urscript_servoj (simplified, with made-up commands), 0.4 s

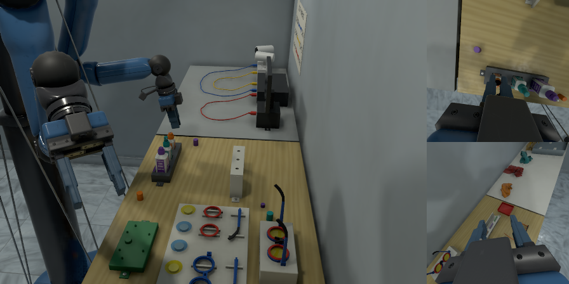R joints 52 3 142 -1 -91 0, 354 -572 421, 49 -65 -58, -80 -60 0, 54. L joints 3 -29 128 1 -88 -3, 298 226 131, 20 0 -98, 0 -100 0, 13. Torso joints 808. Base. Camera 575 -1009 766, -10 86 -49, 99 11 0
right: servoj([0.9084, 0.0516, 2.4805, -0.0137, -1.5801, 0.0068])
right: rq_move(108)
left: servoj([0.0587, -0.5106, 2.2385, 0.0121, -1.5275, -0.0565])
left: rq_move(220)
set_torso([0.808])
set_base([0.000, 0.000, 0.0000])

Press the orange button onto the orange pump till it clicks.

left: servoj([0.0619, -0.5779, 2.2859, 0.0128, -1.5102, -0.0599])
left: rq_move(236)
set_base([0.000, 0.000, -0.0001])
